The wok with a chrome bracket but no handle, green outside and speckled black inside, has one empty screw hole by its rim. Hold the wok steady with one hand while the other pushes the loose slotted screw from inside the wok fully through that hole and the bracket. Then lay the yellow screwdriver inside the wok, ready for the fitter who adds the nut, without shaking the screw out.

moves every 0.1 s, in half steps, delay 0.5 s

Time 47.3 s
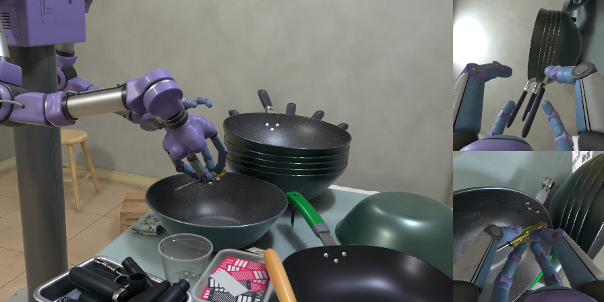C516 R498599516544581538589458486029t500469684i517499679m500517679r483499679 L481583637578479441463561430092t500556679i556500679m500444679r445500679

R506534483
R505526487498504501500
R505520489498504501500
R503514490499504502500
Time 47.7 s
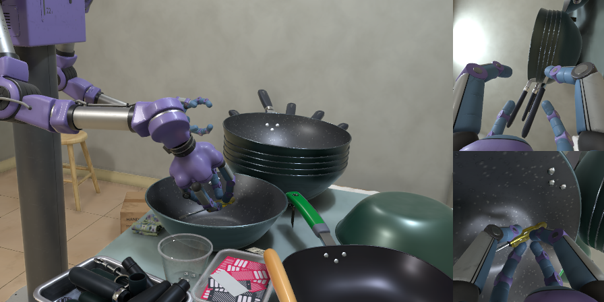C516 R502610507545582535589461479029t500469684i517499679m500517679r483499679 L481583637578479441463561430092t500556679i556500679m500444679r445500679

R502508494
hold
hold
Rt500490499i508500500m500508500r492500500
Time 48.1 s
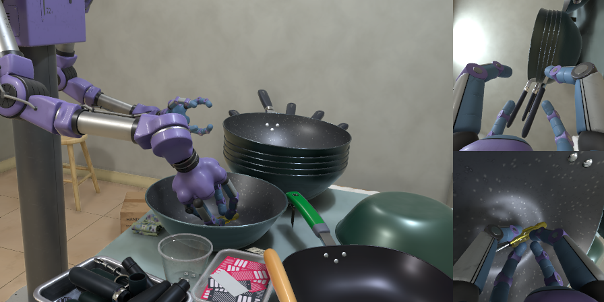C516 R504618502545584532589462475029t500469684i517499679m500517679r483499679 L481583637578479441463561430092t500556679i556500679m500444679r445500679

Rt500490498
Rt500490497i508500500m500508500r492500500
Rt500490497i508500500m500508500r492500500
Rt500488497i508500500m500508499r492500500
